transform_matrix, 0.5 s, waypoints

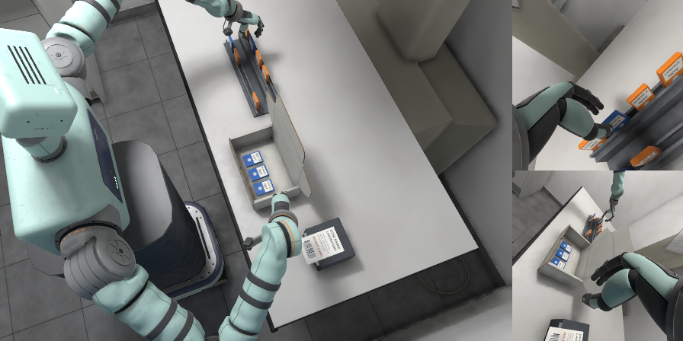R 427 -209 251, 15 0 -99, 35 94 5, 26, tips 13 20 104, 18 59 106, 4 59 105. L 576 439 132, 0 0 -100, -100 0 0, 28, tips 13 -19 104, 18 -60 105, 4 -60 105. Base. Camera 279 -446 1217, 12 35 -93, 94 -34 -1
right matrix: -0.926 0.346 0.149 0.427 0.351 0.937 0.002 -0.209 -0.139 0.054 -0.989 0.251; gripper: 0.026; thumb: 0.013 0.020 0.104; index: 0.018 0.059 0.106; middle: 0.004 0.059 0.105
left matrix: 0.003 -1.000 -0.001 0.576 -1.000 -0.003 -0.001 0.439 0.001 0.001 -1.000 0.132; gripper: 0.028; thumb: 0.013 -0.019 0.104; index: 0.018 -0.060 0.105; middle: 0.004 -0.060 0.105
base: 0.000 0.000 0.000

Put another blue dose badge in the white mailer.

right matrix: -0.926 0.346 0.149 0.427 0.351 0.936 0.002 -0.209 -0.139 0.055 -0.989 0.252
left matrix: 0.001 -1.000 0.001 0.577 -1.000 -0.001 0.003 0.443 -0.003 -0.001 -1.000 0.129; thumb: 0.013 -0.020 0.104; index: 0.018 -0.059 0.105; middle: 0.004 -0.059 0.105
